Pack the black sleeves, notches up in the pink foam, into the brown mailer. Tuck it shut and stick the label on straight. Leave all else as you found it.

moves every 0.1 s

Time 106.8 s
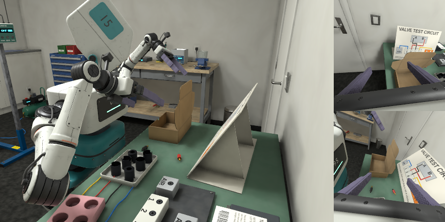C519 R485563447556554563581479446128e432586361 L522554552564562455462475411128e435559620

hold
R500498500 L500498500
R500493500e500493500 L500493500e500493500
R500486500e499486500 L500486500e499485500
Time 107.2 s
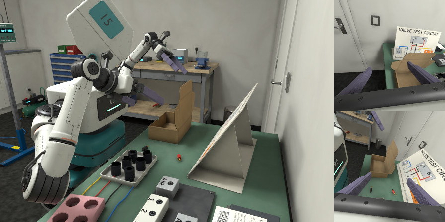C519 R485561447556554563581479446128e432585361 L522551552564562455462475411128e435558620

R500480500e499480500 L500480500e499479500
R500476500e501476500 L500475500e501477500
R500475500e503475500 L500475500e503477500
R500476500e503477501 L500476500e503478500
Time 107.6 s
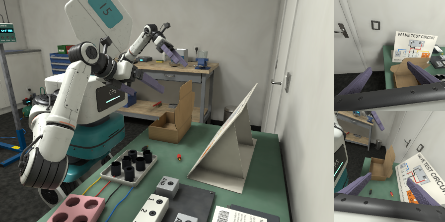C519 R485550447556554563581479446128e433575361 L522540552564562455462475411128e435548620

R500479500e500479500 L500479500e500479500
R500480500e499480500 L500480500e499480500
R500480500e500479500 L500479500e500480500
R500480500e500480500 L500480500e500480500
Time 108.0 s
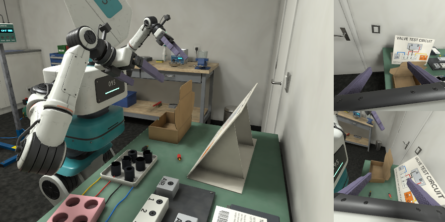C519 R485541447556554563581479446128e433565361 L522531552564562455462475411128e436539620

R500481500e499481500 L500481500e499480500
R500479500e500480500 L500480500e500479500
R500479500e499479500 L500479500e500479500
R500483500e497482499 L500483500e498481500
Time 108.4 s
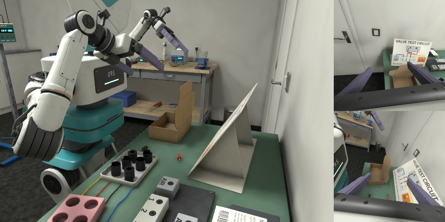C519 R485532447556554563581479446128e433556361 L522522552564562455462475411128e436530620

R500490500e497488499 L500489500e497486500
hold
hold
R500499500
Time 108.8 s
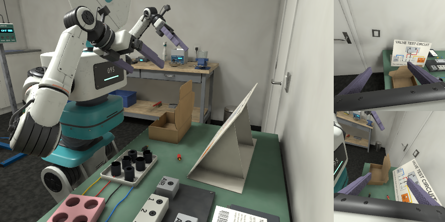C519 R485530447556554563581479446128e432553361 L522520552564562455462475411128e435526620

hold
R500499500
B500500499
B500500494
B499500484
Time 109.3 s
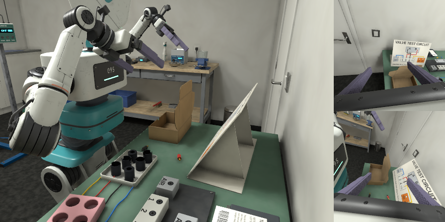C519 R484530447557554563581479445128e431553361 L522520551564562455461475411128e436526619

B498500473
L500500499 B497500462
B497500453
R499500499 L500500499 B497500445
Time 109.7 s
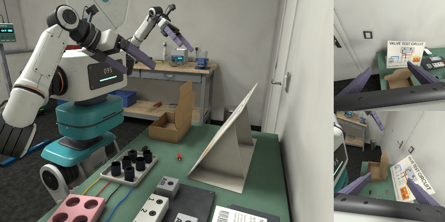C519 R478530439563554556574479437128e415553360 L527520539558562448452475416128e449526616

B496500437
L500499499 B496500431
B496501427
B495501425
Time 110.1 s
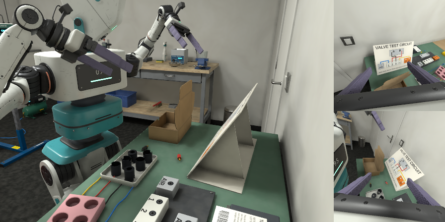C519 R464530427573554542560479423128e386553362 L533520514546563437435475428128e472526606

B495500423
B495500423
B495500424
B496500428
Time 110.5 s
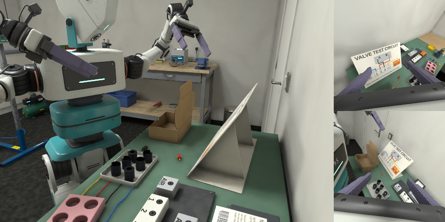C519 R445530417581554523540479411128e354553373 L533520486530563428420475445128e496526590

B496501433
B496501439
B496500446
L500500501 B497500454
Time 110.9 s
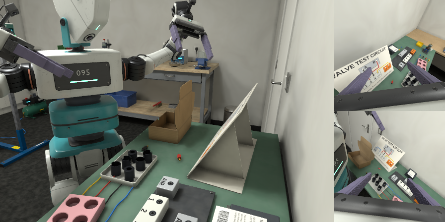C519 R429530413584554507522479405128e331553387 L528520463516563424411475461128e511526573

B498500464
R501500500 B499500474
B499500485
R501500500 L501500501 B498500495
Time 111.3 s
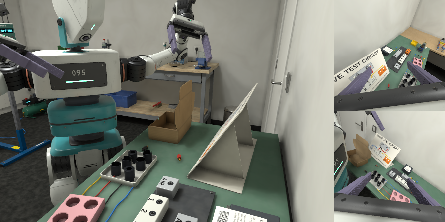C519 R421530412584554500514479403128e322553394 L524520454509563423408475469128e517526564

B492500500
B481500500
B468500499
B456500499
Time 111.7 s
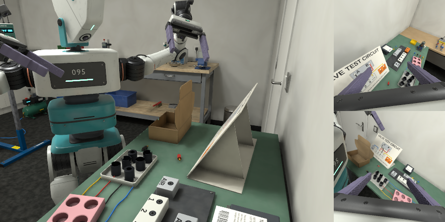C519 R419530419584554500514479403128e319553401 L522521461509563423408475469128e514526571

B448500500
B442500500
B439500499
B437500499
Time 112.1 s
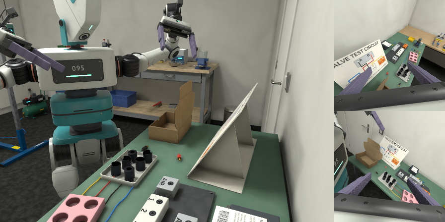C519 R409530443584554500514479403128e310553425 L513520484509562422408475469128e505526595

B439500499
B443500499
B449500499
B457500500
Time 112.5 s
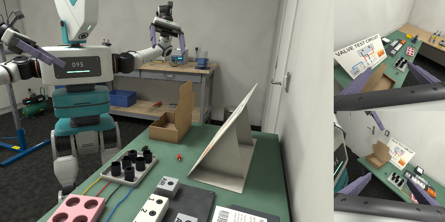C519 R400530467584554500513479403128e300553449 L503520508509562422408475470128e496526618

L500500499 B468500500
B480500500
B492500500
B499500505
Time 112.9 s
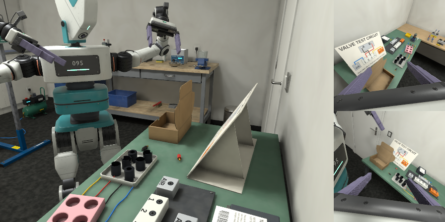C519 R396530476584554499513478403128e297553458 L500520518509562422408475470128e492526628

B501500514
B500500525
L500500502 B499500536
R501500501 B499500546
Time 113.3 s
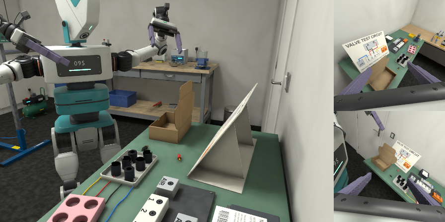C519 R402530477584554506520479404128e304553452 L503520526514562423411475463128e487526635

B500500554
B500500561
L500500501 B500500567
B500500572
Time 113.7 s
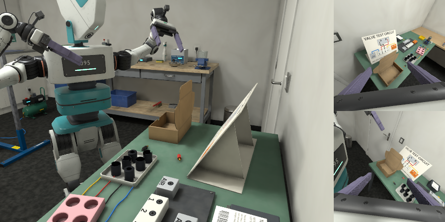C519 R418530482582554521537479410128e326553440 L507520549528562427419475447128e472527654

B500500575
B500500577
B500500577
B500500576
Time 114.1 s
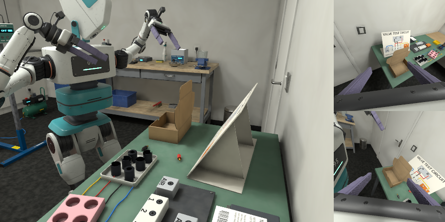C519 R435530493574554540558479421128e356553430 L506520579545562436434475430128e447527672

B500500572
B500500567
B500500561
B500500555
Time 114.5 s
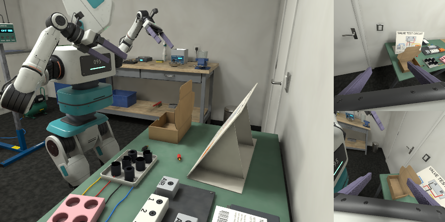C519 R448530506564554555573479435128e384553428 L500520605557562446450475417128e422527684

B500500546
L501500499 B500500536
B500500526
B500500515
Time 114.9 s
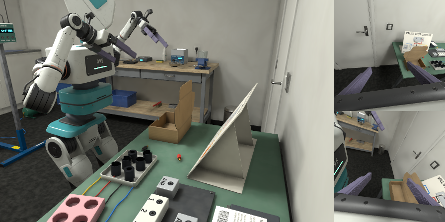C519 R454530514558554562580479444128e399553429 L494520618563562453460475412128e408526688

R500500499 L500500499
hold
hold
hold
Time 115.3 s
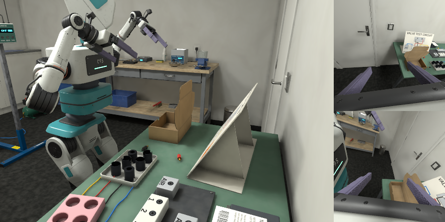C519 R454530515557554562580479444128e400553429 L493520619563562454461475412128e407526688

R498510479500505503479 L504516485498507502460
R497520457499509507500 L509531469497514503460
R497523449499510508500 L510535462496516503460
R496523449499511508500 L510534462494515502500
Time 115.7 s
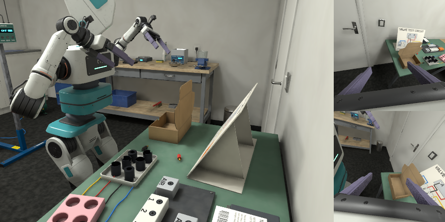C519 R453537500559558556576485436111e386557426 L496531608552562442447470421128e414530689

R495524450498511508500 L511532462493514500500
R496523450498511508500 L513530461494512498460
R496523450498511508500e465503500 L515527460496511496462
R495523450498511508500e472504502 L517524459498509494500
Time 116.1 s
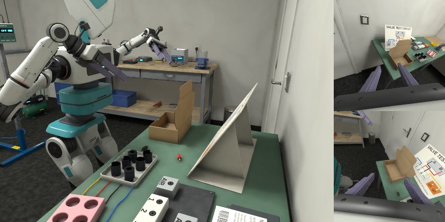C519 R451547478560566545565492425107e368559425 L502544591540556427432465436051e425533689

R495524450498511508500e476505503 L519522458502507494500
R495524449498511508500e483505504 L520520459506506493500
R496523449498511508500 L523520461510503493500
R495523450498511508500 L525520463513500494500
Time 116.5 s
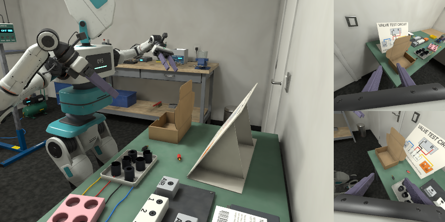C519 R449557456558574534553497415107e359563426 L511554572538558428423477440051e449540682

R495524450498511508500 L526521465515497496500
R495523449498511508500 L526521466515493497500e560515449
R495523449498511508500e487487499 L522523467514490498500
R494523450498511508500e486484499 L517526469513488500500
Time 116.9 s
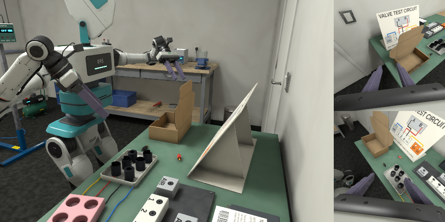C519 R447568433553581524539501408107e354561427 L521564557545571445427494432051e475548660

R494522450498511508500 L510531471511485503500
R495522450498511507500 L504531473508485504500
R494523450498511508500 L501519484504490502500
R494523450498511508500
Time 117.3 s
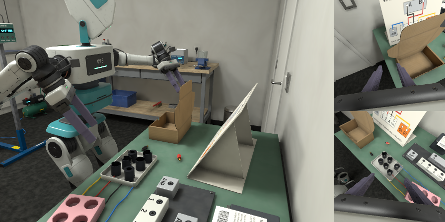C519 R444578411546588514523504403107e352555426 L523576546550579464441500420051e487550641

R494521451498511507500e511494496 L500500501500499500500
R495521450498511507500e520507497
R496523450498511508500
R495522451498511508500
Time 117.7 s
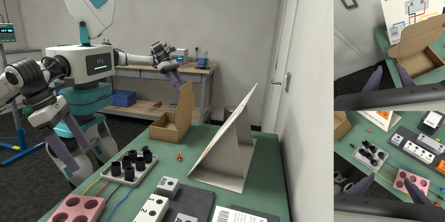C519 R441588389537593506507504400107e360556425 L523576546550579464441500419051e487550640

R495522451498511507500
R495522451498511507500
R496521453498511508500
R497519456497510507500
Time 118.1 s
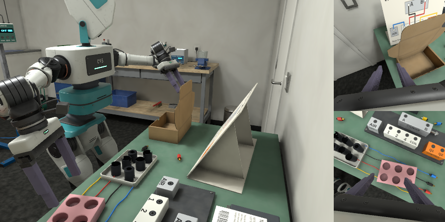C519 R438597368527596500490503401107e376555424 L523576546550579464441500419051e487550640

R499512471497506505500
R500504488
hold
hold
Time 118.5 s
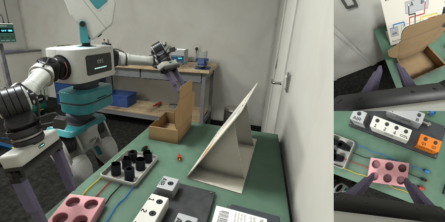C519 R437601360522597497485500401107e383552424 L523576546550579464441500419051e487550640

hold
hold
R501499500
Re498498500
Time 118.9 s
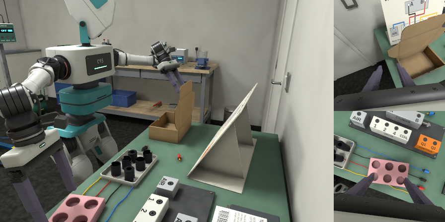C519 R437600360522597496485500401107e383552424 L523576546550579464441500419051e487550640

Re495493498
Re493491498
Re494491498
Re494492499
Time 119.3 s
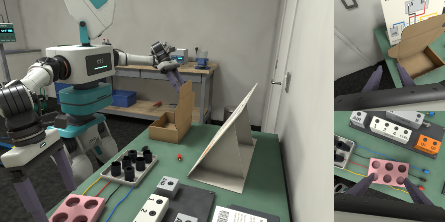C519 R437600360522597496485500401107e381549423 L523576546550579464441500419051e487550640

Re495492499
Re496492499
Re496491499
hold
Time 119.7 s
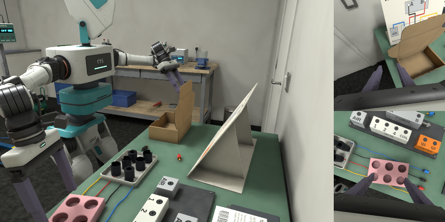C519 R437600360522597496485500401107e379545423 L523576546550579464441500419051e487550640

Re497492499
Re496490499
Re497491499
Re499492500 Le500499501
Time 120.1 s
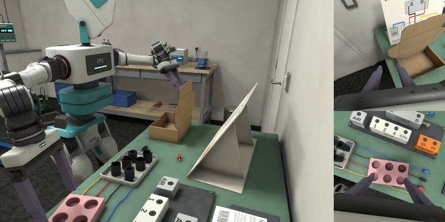C519 R437600360522597496485500401107e378542423 L523576546550579464441500419051e487550640

Re500492501
R500500500
L500499500
hold
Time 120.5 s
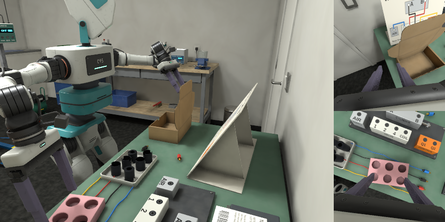C519 R437600360522597496485500401107e378540423 L523576546550579464441500419051e487549641

hold
hold
R498513502e494501499 Le500500501
R496526504500501500500
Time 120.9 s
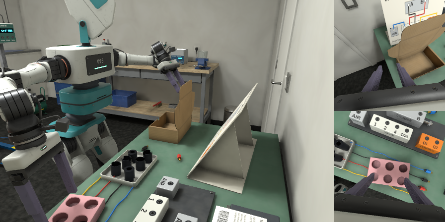C519 R437604361522597496485500401107e377540423 L523576546550579464441500419051e487549641

R496527504
R498523503
R499519501
R500516500
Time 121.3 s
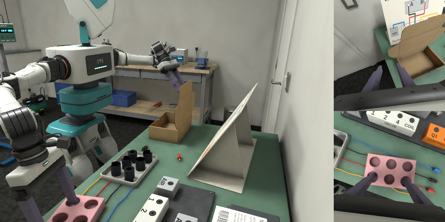C519 R436614362522597496484500401107e374543423 L523576546550579464441500419051e487549641

R501509500
hold
hold
R500499500500500500467
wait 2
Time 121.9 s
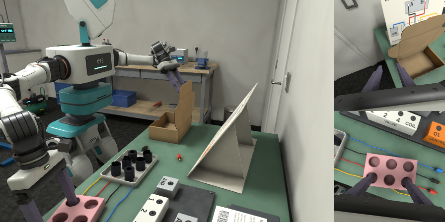C519 R436616362522597496484500401107e374544423 L523576546550579464441500419051e487549641

hold
hold
hold
R500498500
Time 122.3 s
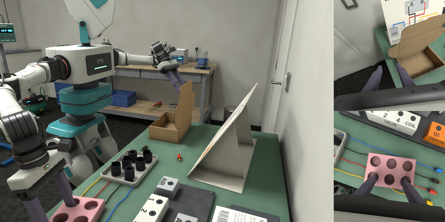C519 R436616362522597496484500401083e374544423 L523576546550579464441500419051e487549641

R500486500
R500474501
R503470505
R507473511500500501500
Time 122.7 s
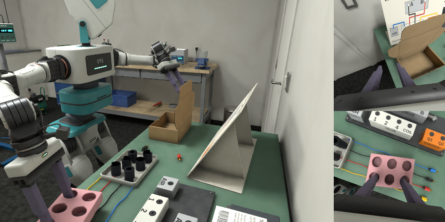C519 R437606363523597496484500401078e373541422 L523576546550579464441500419051e487549641

R514478522501500502495
R520483533501501503500
R523485538501502503500
R524486538501501503500
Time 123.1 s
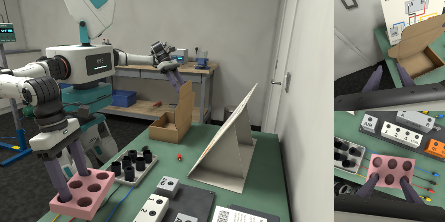C519 R445598375519598496482500402077e372539423 L523576546550579464441500419051e487549641

R524486538501501503500
R524486539501501503500
R524486540501501503500e513491502
R522487539501501503500
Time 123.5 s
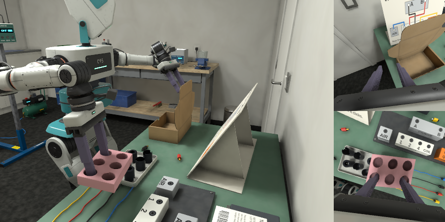C519 R455592393514599496481499402076e377536423 L523576546550579464441500419051e487549640

R520487540502501503500
R519488541502501502500
R518489542501501502500
R517491542501501502500
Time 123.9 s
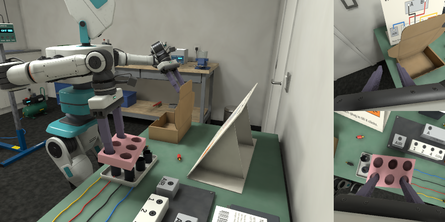C519 R464586411510599498479500402076e384533424 L523576546550579464441500419051e487549640

R516492543500501501500
R514492543500501499500
R512492544e511492504
R511494545
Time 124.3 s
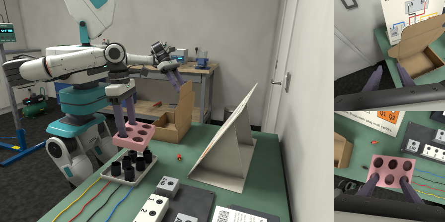C519 R470583430510599497477499403075e390531426 L523576546550579464441500419051e487550640

R510495546500501499500
R509496547
R508496547501501499500
R508496547
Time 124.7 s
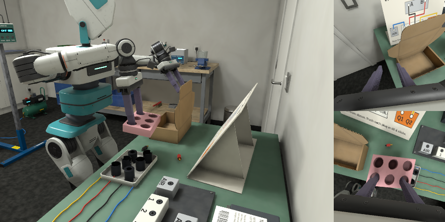C519 R474581450512599497476499403075e397529428 L523576546550579464441500419051e487550640

R508496547500500499500
R508496547500500498500
R508496547
R508496546500501499500e525490516
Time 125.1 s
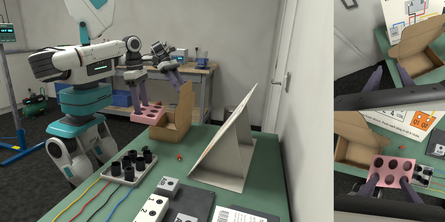C519 R478579471513599496475500403075e407526433 L523576546550579464441500419051e487550640

R509498545500501499496e526490518
R511501544500501499509e526494519
R516507541500502498500e527496522
R521512538500503498500e528500524
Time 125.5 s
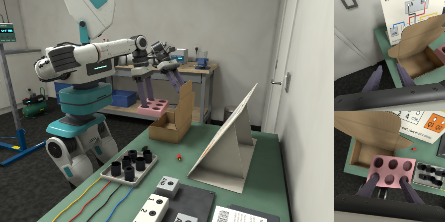C519 R483580491515599495473499404075e419523443 L523576546550579464441500419051e487549640

R526518534500504497500
R530523530499504496500
R532527528499505495500
R531526526499505495500
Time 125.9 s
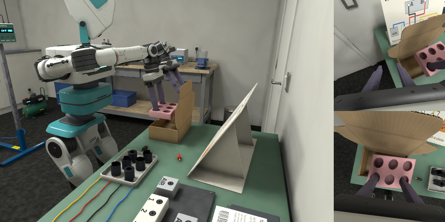C519 R496589505519598493466499406075e432526455 L523576546550579464441500419051e487549640

R520517516
hold
hold
hold
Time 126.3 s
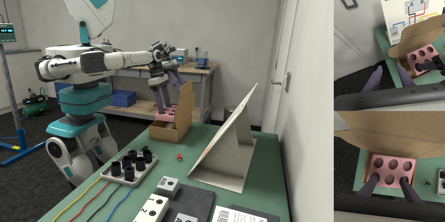C519 R500594509521597492464500407075e435528459 L523576546550579464441500419051e487549640

hold
hold
R504510499
R507520498
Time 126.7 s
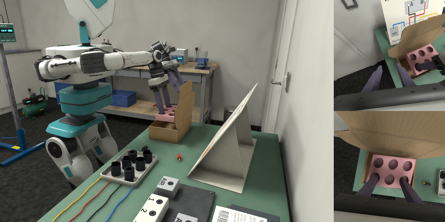C519 R501595509521597492464500407075e436529460 L523576546550579464441500419051e487549641

R505526498
R502528499
R500528500
R500527500
